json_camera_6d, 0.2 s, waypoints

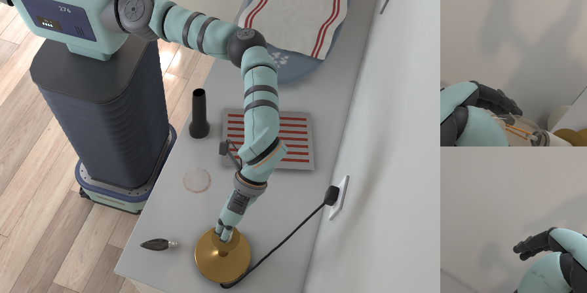R -616 -207 860, 83 51 -21, -55 80 -24, 81, tips 13 -10 103, 18 89 104, 3 90 105. L 19 161 881, -3 46 89, 43 -79 43, 40, tips 13 -13 104, 20 -66 105, 6 -65 105. Camera 1145, 4 -47 -88
{"right": {"position": [-0.616, -0.207, 0.860], "rotation": [-0.046, -0.314, -0.948, -0.552, 0.799, -0.238], "gripper": 0.081, "thumb": [0.013, -0.010, 0.103], "index": [0.018, 0.089, 0.104], "middle": [0.003, 0.090, 0.105]}, "left": {"position": [0.019, 0.161, 0.881], "rotation": [-0.902, -0.396, 0.175, 0.431, -0.793, 0.430], "gripper": 0.040, "thumb": [0.013, -0.013, 0.104], "index": [0.020, -0.066, 0.105], "middle": [0.006, -0.065, 0.105]}}

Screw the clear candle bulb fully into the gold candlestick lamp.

{"right": {"position": [-0.616, -0.208, 0.861], "rotation": [-0.046, -0.315, -0.948, -0.552, 0.799, -0.239], "gripper": 0.081, "thumb": [0.013, -0.010, 0.103], "index": [0.018, 0.089, 0.104], "middle": [0.003, 0.090, 0.105]}, "left": {"position": [0.018, 0.159, 0.880], "rotation": [-0.999, -0.026, -0.028, 0.010, -0.887, 0.461], "gripper": 0.041, "thumb": [0.013, -0.012, 0.104], "index": [0.020, -0.066, 0.105], "middle": [0.006, -0.065, 0.105]}}
